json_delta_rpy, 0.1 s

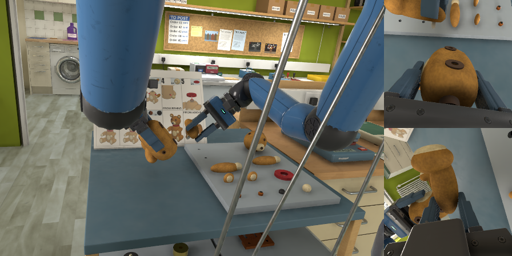R 562 -160 129, 30 66 -69, -41 -56 -72, 34. L 564 -37 123, -16 -62 -77, -93 35 -9, 81. Base. Camera -154 304 417, 80 -51 -31, -51 -85 8

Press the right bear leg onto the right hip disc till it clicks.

{"right": {"position": {"x": -6.6, "y": 8.0, "z": 6.2}, "rotation": {"roll": 1.2, "pitch": -2.2, "yaw": 4.1}, "grip": 0.00}, "left": {"position": {"x": 0.0, "y": 0.4, "z": 0.0}, "rotation": {"roll": 0.4, "pitch": 1.5, "yaw": 1.6}, "grip": 0.76}}
